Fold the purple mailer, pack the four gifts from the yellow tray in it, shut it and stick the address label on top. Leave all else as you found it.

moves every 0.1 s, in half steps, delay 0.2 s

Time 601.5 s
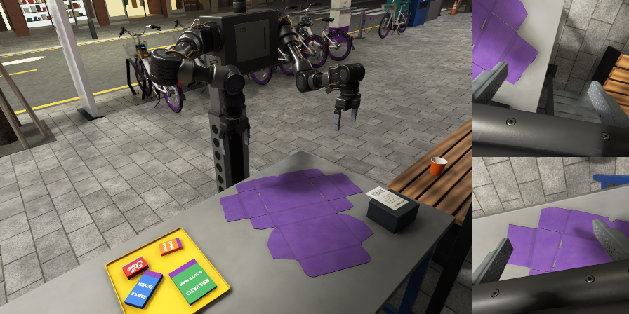C530 R491644519500600500577500564110e438553503 L607633538500600500577500564110e582603608

hold
B500500497
B500500489
B500500477
R497500500 B500500465
L494498498 B500500454
R494500500 B500500446
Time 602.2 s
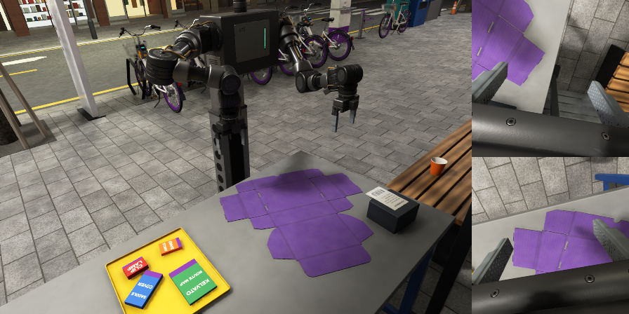C530 R481643520500600500581500558110e429553507 L598633530500600500581500558110e579603603

B500500437
L500500500 B500500430
B500500425
B500500421
R497500500 L497498500 B500500420
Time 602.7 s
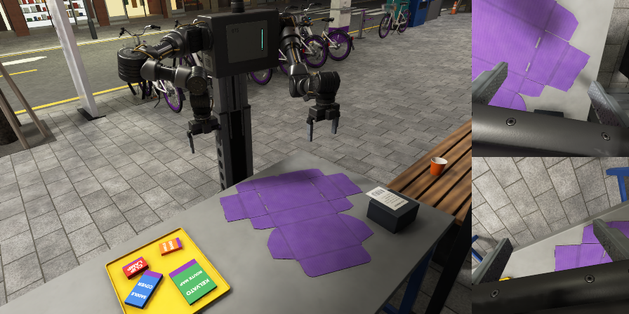C530 R453643527500600500592500539110e397553527 L569633510500600500592500539110e565603584

B500500418
B500500420
B500500423
B500500428
L502500501 B500500436
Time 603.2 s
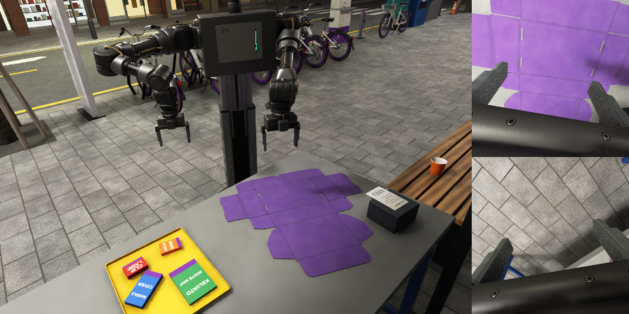C530 R418644545500600500599500511110e365553561 L525633495500600500599500511110e543603567

B500500443
B500500452
R503498500 L504500501 B500500461
R503500500 B500500473
R504500498 B500500484
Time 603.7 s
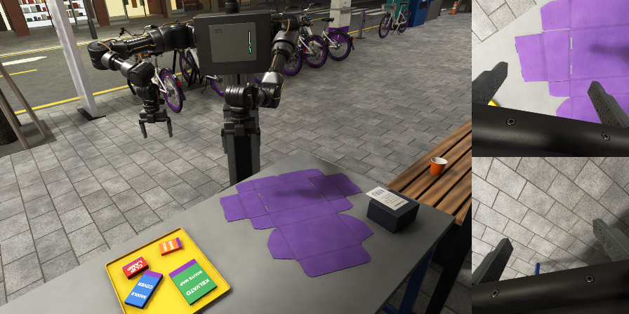C530 R398644563500600500599500490110e350553589 L492633493500600500599500490110e525603559

R505500497 L506500500 B502500495
B512500500
B528500501
B543500501
B552500501
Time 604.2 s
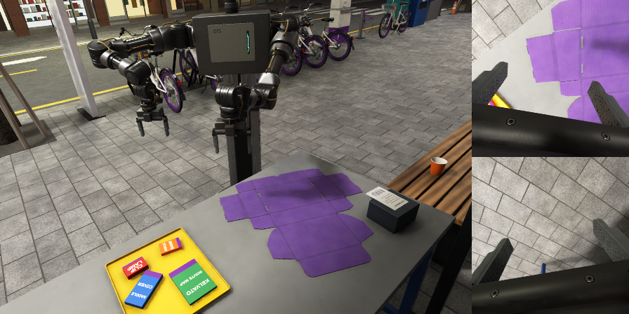C530 R396643561500600499599500488110e348553587 L489632489500600499599500488110e523603553

B555500502
B553500501
L502496504 B544500501
B529500500
B514500501
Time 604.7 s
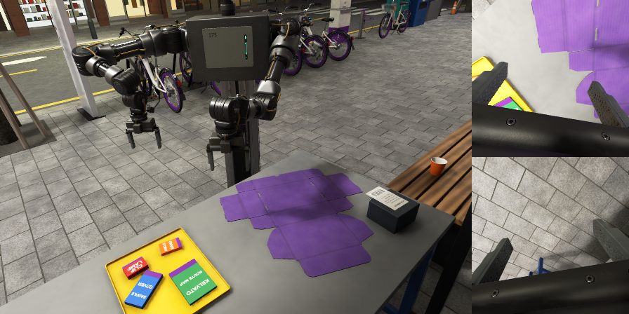C530 R393644530500600501599500488110e345553560 L486633459500600500599500488110e520603527

B503500507
B499500520
B499500536
R504498495 L507502498 B500500551
R505500491 B500500562
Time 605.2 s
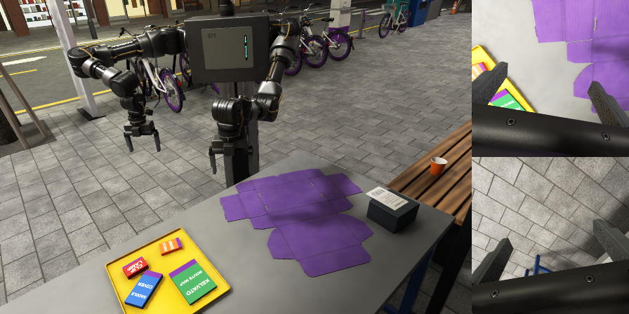C530 R399643523500600500600500495110e348553549 L497632459500600500600500496110e524603525

L505504497 B500500570
B500500572
L502496504 B500500572
B500500569
B500500562
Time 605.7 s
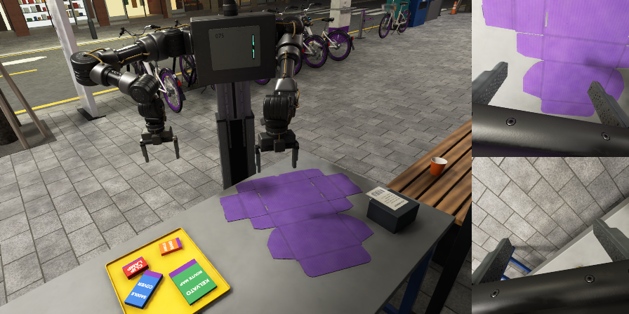C530 R424643503500600500598500519110e369553515 L534633463500600500598500519110e546603536

B500500550
R499500502 L497500500 B500500538
B500500522
L494498500
R496500502 L493498499
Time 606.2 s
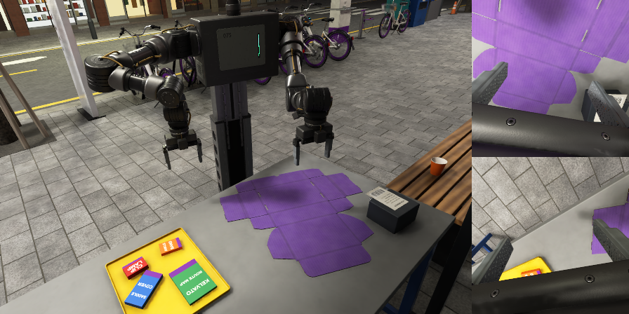C530 R444643493500600500594500535110e388553496 L560633473500600500594500535110e559603546

hold
hold
hold
hold
L502500501
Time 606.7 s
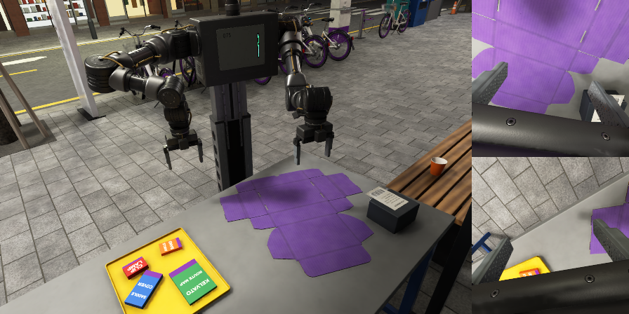C530 R443643493500600500594500535110e387553496 L558633472500600500594500535110e558603546

hold
L500500500
hold
R500500500
hold
L501498498498500499500
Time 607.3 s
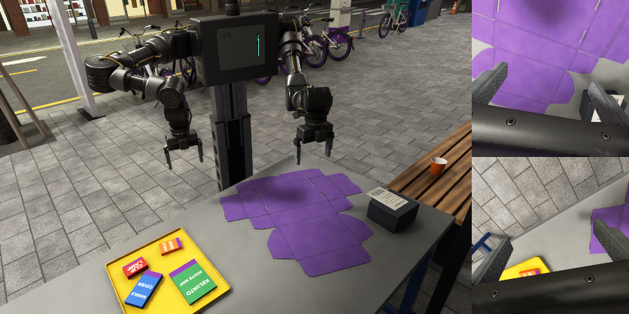C530 R443643493500600500594500535110e387553496 L558633472500600500594500535110e558603546

L503494490494504495500
L508486475488510490500
L512478458480516483500
R502498501 L514468443472522477500
L511456428466530472500
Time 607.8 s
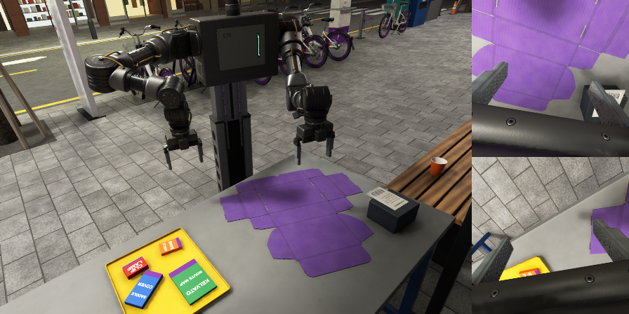C530 R443644493500600500594500535110e387553496 L560630468506600492595497530110e560602545

L506444416462536465500
L496434408455546460500
L485428406454554456500
L467424406455564454500
L449426412459572450500
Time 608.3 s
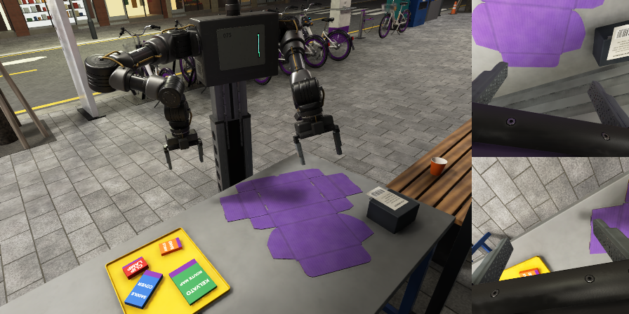C530 R443643493500600500594500535110e387553496 L560617448525586456596473502110e566597542

L431434424463582445500e550458484
L417448438469590440500e551450483
R500500500 L411470456478596437500e553444484
L414494475487598432500e551440486
L429520495495600425500e553434487
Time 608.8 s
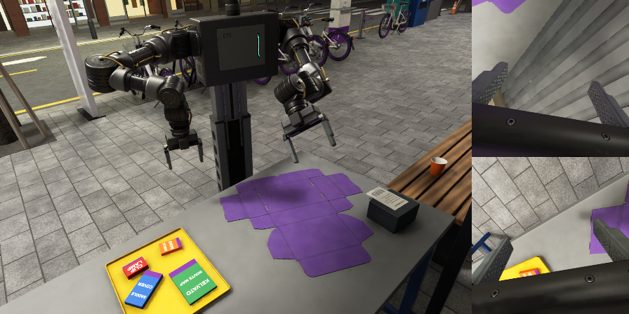C530 R443643493500600500594500535110e387553496 L545604432517560422567434464110e577586538

L453542513505598423500e552428489
L481564529512596424500e552424491
L518578544519588427500e548424493
L553590558527582428500e547424497
L588588569533574433500e547422503
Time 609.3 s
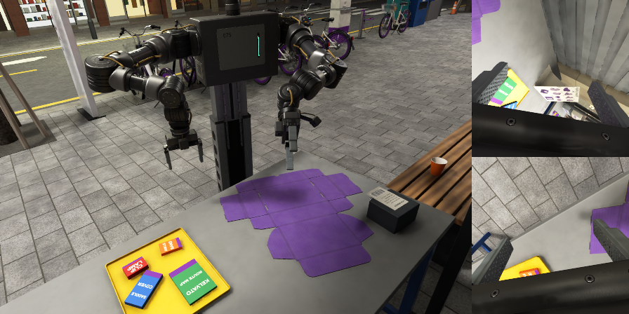C530 R443644493500600500594500535110e387553496 L534614435485561422470422445110e589569535

L615582578537566440500e543420505
L636570586541558448500e543428511
L647554593543548455500e538432511
L651538594544538464500e532434514
Re501498498 L648522594541530470500e528438513
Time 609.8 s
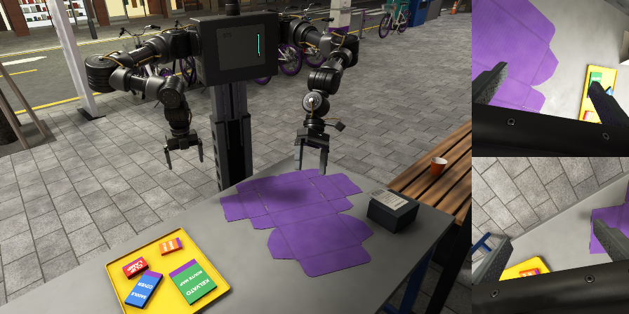C530 R443644493500600500594500535110e387553496 L558631450486584448417461459110e600552537

L640510592539524475500e528446516
L622500585535518480500e524456515
L604490572530512486500e518462513
L586488562526508491500e511470509
L565490550521504494500e509478508
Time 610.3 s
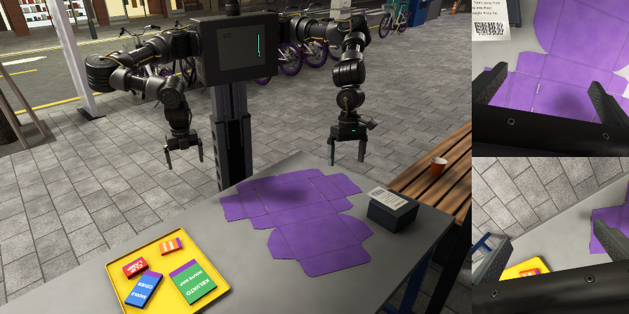C530 R443643493500600500594500535110e387553496 L591635471498598479404492472110e607540540

L543492533514504496500e502480504
L523494519e499486502
Le502498501
L500498503501500498500
hold
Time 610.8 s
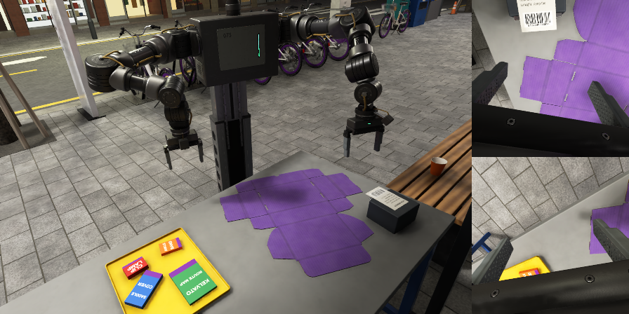C530 R443643493500600500594500535110e387553496 L604633480502600491403499475110e608536542

hold
R509486489500476500460e512478492 L491500498500500500460
R518474476499450502460e530450480 L484502497500500500460
R528472461497434503460e543450476 L485516496500500500460e498524496
R534482453499432504460e548466475 L495536496500500500460
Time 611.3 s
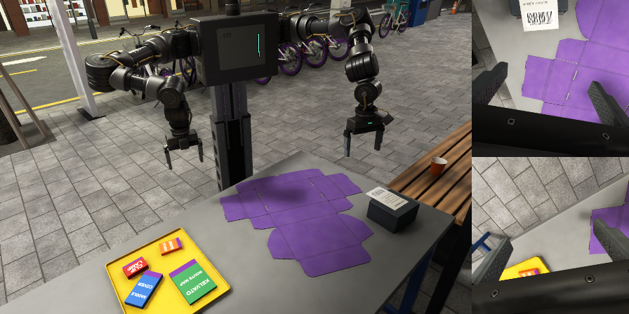C530 R445641492500600500588500548093e390549495 L602633480502600492403500475096e607536541

R541490451500432503460 L504548495500500500460
R544494454500432503460 L504550495500500500460
R546496458499434502460 L503548497500500500460
R546498461497434503464 L500546500500500500462e498544499
R549498463497434503500e559492479 L499544502e496544499
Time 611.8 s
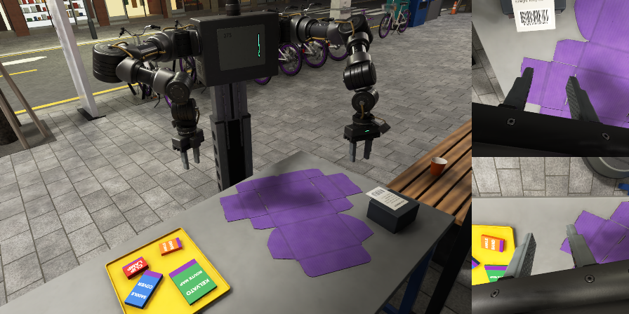C530 R453639481498600499553502585028e401544489 L602642479502600492403500475032e606545540

R552500466499432504500e561486481 L502538501
R557498464499432502500 L503528500
R553506469499434502500 L500528503
R556502468499432502500 L498518499
R554502470497434503500 L498516499
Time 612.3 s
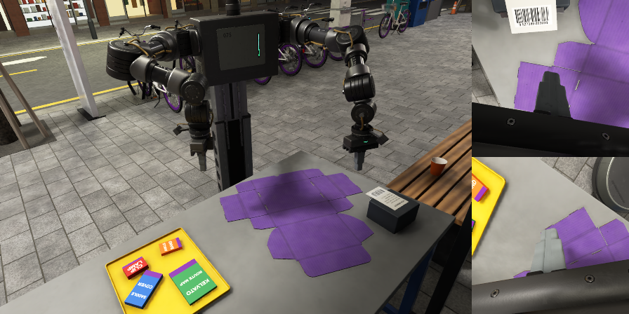C530 R465639472497600497500503600000e415542485 L602652479502600492403500475000e604553539

R557502470497432503500 L500516500
R557504470497432503500 L502516501
R556504471499434502500 L502510501
R554506470499434502500
R554506470499432502500
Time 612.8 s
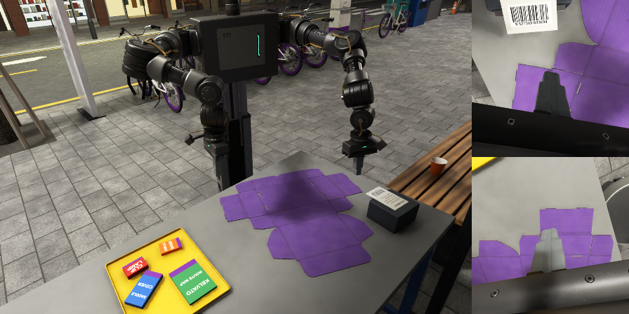C530 R479640464497600494443504582000e429542482 L602656479502600492403500475000e603556539

R554510473497432503500
R554512473497432503500 L500500500
R554516473497432503500
R552524473499432502500
R545534478499434502500
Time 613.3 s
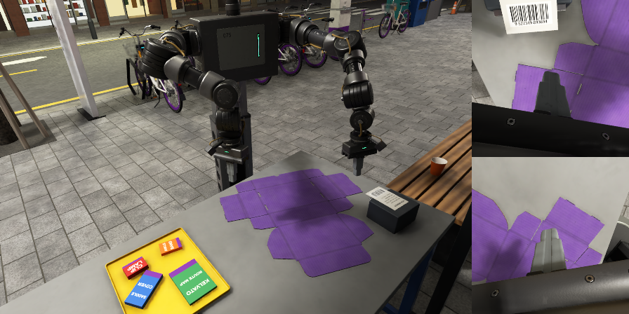C530 R491642457499600492410503544000e444543482 L602656479502600492403500475000e603556539

R529544485499436502500
R515548492497440503500
R504548498499446502500
R500542500499454502500e507528501
R499528502499470502500e503522500
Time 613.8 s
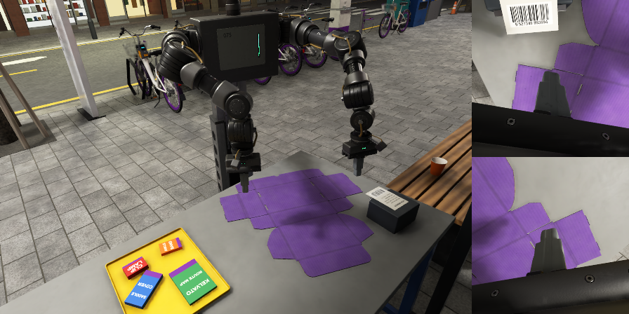C530 R499652453501600492401500489000e453548483 L602656479502600492403500475000e603556539

hold
hold
hold
hold
R500504500 L500504500
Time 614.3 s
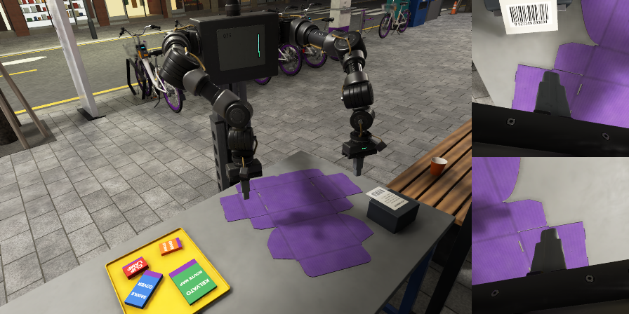C530 R499656453502600491403500475000e453551484 L602656479502600492403500475000e603556539

R500516500e497518500 L500516500e503516503
R500534500e497536500 L499534502e502534501
R499552502e497552500 L500552500e502550501
R500560500e502556501 L501560498e500556500
R500562500e502560501 L500562500e499560502
R500556500e500556500 L500556500e500556500
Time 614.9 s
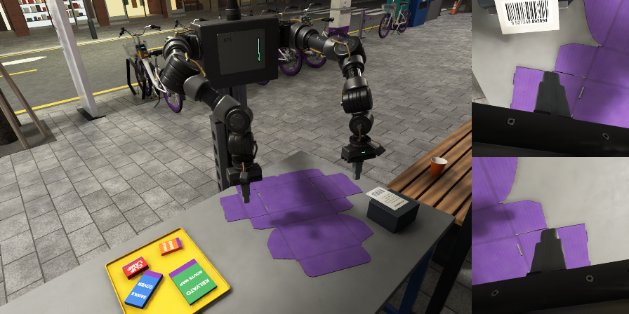C530 R499663453502600491403500476000e453559484 L602663479502600492403500475000e603564539

R500548500e498550499 L500548500e502548501
R499538502e496540499 L500538500e506540502
R500520500 L500520500
L500506500
hold
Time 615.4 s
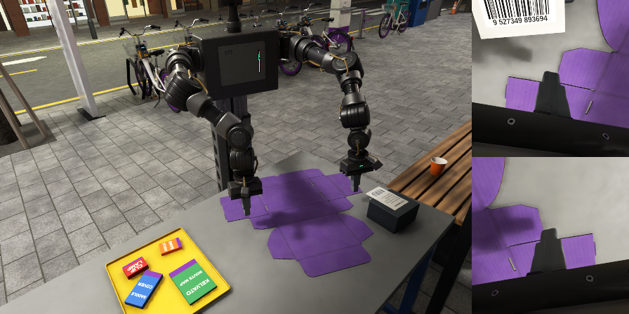C530 R499675453502600491403500476000e453570484 L602676479502600492403500475000e604576539

hold
hold
hold
R498526499501500498500 L499526502
R497548500 L497548500497502500500
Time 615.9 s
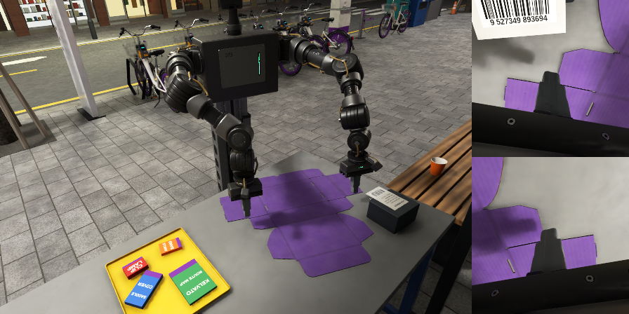C530 R499675453502600491403500476000e453570484 L602675479502600492403500475000e603575539

R499554502 L496552502
R504538501 L497536497
R506522500 L496524499500500500500
R506516502 L494518500
R510508503500500500500 L488508498
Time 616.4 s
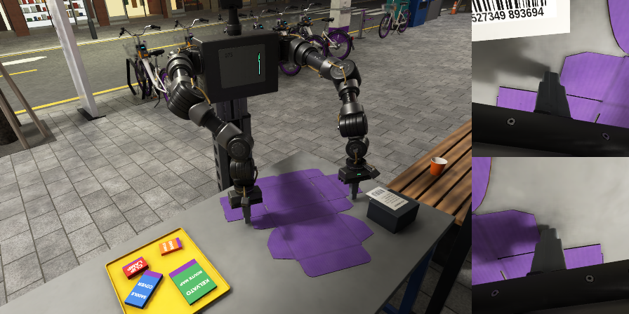C530 R499685453502600492403500476000e455578485 L601685479502600491403500476000e601583539

R516504506 L482504493
R517500504 L482500493
R513496503 L488496495
R513488503 L487490497
R513482506 L485482496
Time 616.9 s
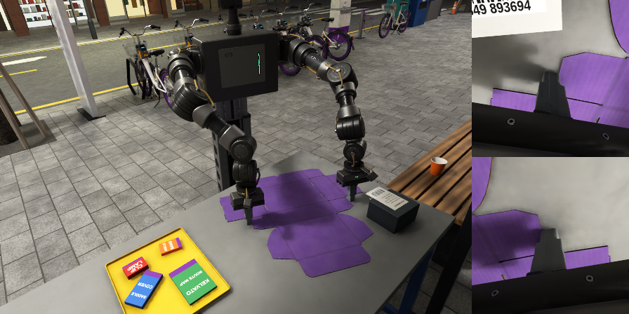C530 R500685453501600492403499476000e458579485 L600685479504600491403501475000e599583538

R515474504501498493500 L483474496498502506500
R518468507503498490500 L481470495497502510500
R523464507504498485500 L474466494496500515500
R530460507504500483500 L468462491496500517500
R541460511505500481500 L459460489496502520500
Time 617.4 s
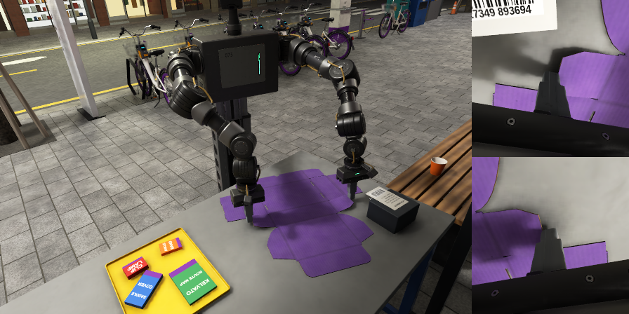C530 R501680454504600492403502476000e455574484 L599680479500600490403498475000e602579539

R549458513507500480500 L451462487495502522500
R560468516507498477500 L439470482493502523500
R568480518508500475500 L432480482495502525500
R564488514507500477500 L436488480495500525500
R564496517505500478500 L436496483495500522500
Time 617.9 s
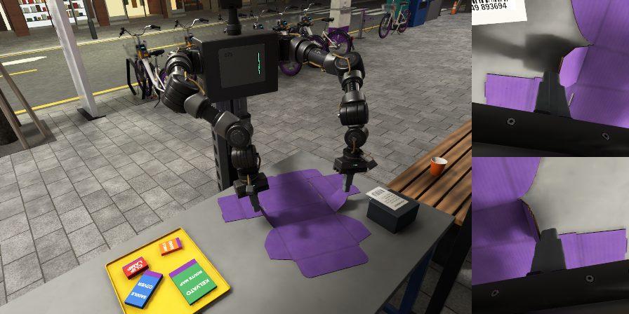C530 R511671456518598496404517476000e451571483 L589672476487598487404484476000e606575540

R561510520504500485500 L436512486496500515500
R561522520502500491500 L440522484496500507500
R554532514 L448532485
R545538512 L456538487
R535542508 L467540490
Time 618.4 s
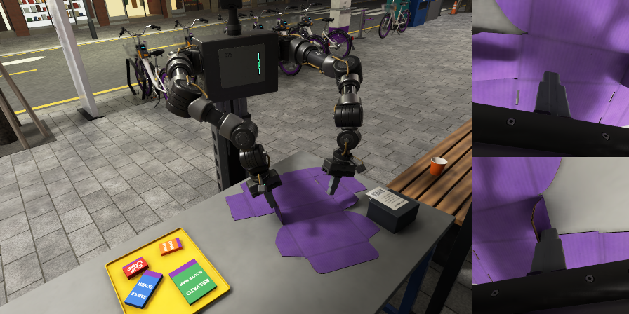C530 R525673460530595499407529477000e457577485 L575673472474595484407471477000e602580539

R526544509 L474542494
R517540504 L483538496
R510534503 L487532497
R504520501 L494518498
R500506500 L498504499
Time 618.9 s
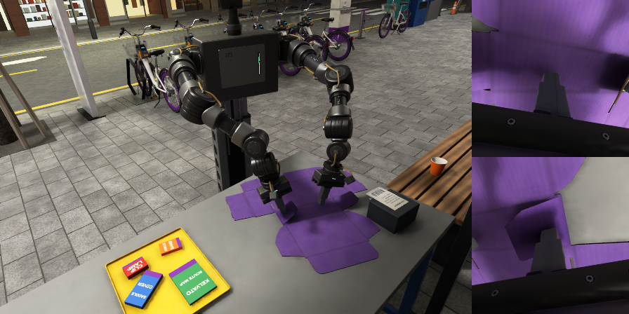C530 R533683462531595499407530477000e464585488 L568683471474595484407471477000e594587537

R496482499e494480495 L504480501
R487460497e479460488 L513460503
R471444491 L530444507
R452442488 L548442514
R440452484500500503500 L558452518
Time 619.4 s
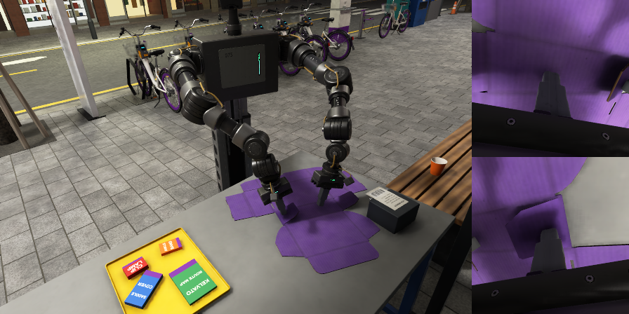C530 R531678461531595499407529476000e461579486 L570678471474595484407471477000e598583537

R439462482 L561462518501500498500
R452444486 L548446514
R468424491 L533424510501500498500
R484434497 L515436504
L506468505
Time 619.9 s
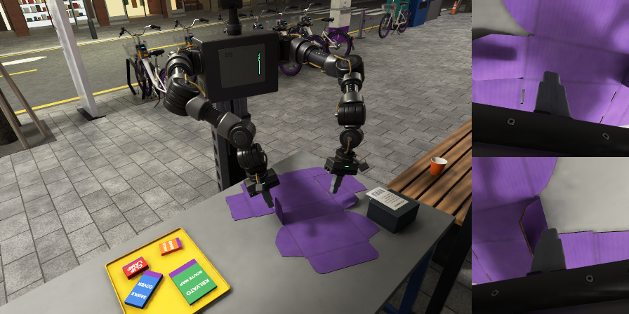C530 R519667458530596499407528477000e448569483 L581667474475596484407472477000e609573542

hold
hold
hold
hold
R499498502
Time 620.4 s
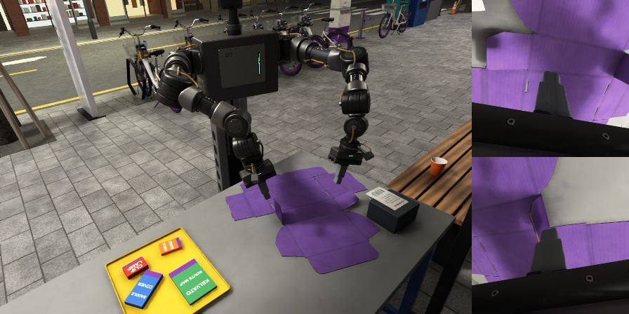C530 R518661458529596499407528477000e447566483 L583661474475596484407472477000e610570542

R499498502 L499498502
hold
hold
hold
L499500502
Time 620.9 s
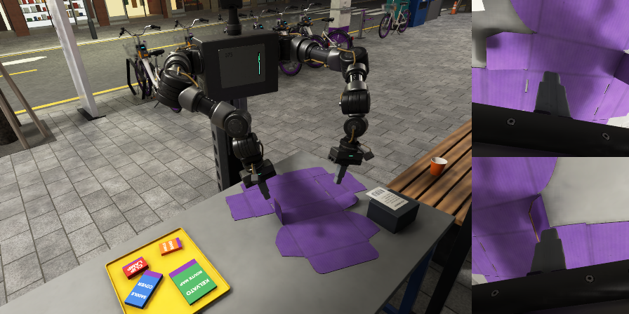C530 R518661458529596499407528477000e447566483 L583661474475596484407472477000e610570542

hold
R512498510503514503540 L509500505501500498500
R533496526510538503540 L528500513502500494500
R553494542517556504540 L544504519502500491500
R561492549520564504540 L551508520502498488500e515488507
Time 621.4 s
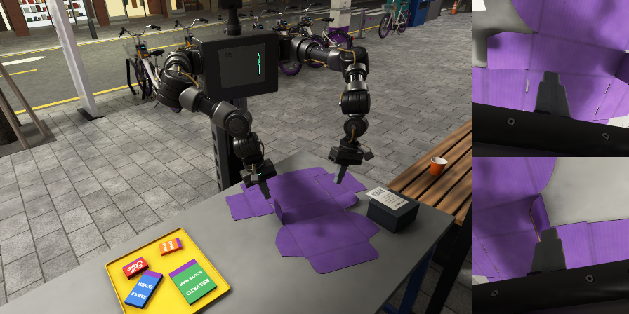C530 R521660461528596499404528492012e449567483 L585661476478596485406475477000e611570543

R562494547519566505540 L550514518502498488500
R559498547522568505540 L548520517505500488500
R555512544522568505540 L544526516505500488500
R550528540522568505538e556530521 L542530515503500490500
R538548532519568505500e551544520 L541534514502498488500
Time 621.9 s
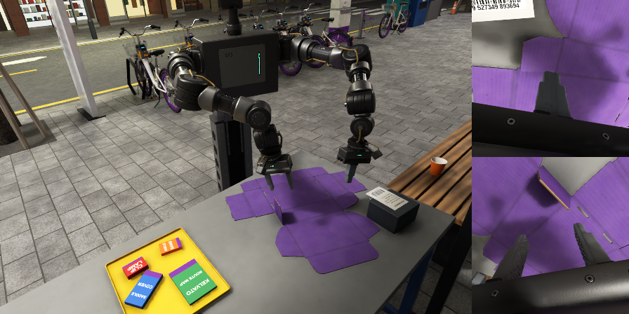C530 R536661472524597501415521548084e462572486 L597665480487598488404484476000e613569544

R523562519519568505500 L542536512502498488500
R509572511520568504500 L538538511503498490500
R502576504520566504500 L532542509503500490500
R500570503517560504500 L520544507503500490500
R500560503516552503500 L512540505502500488500
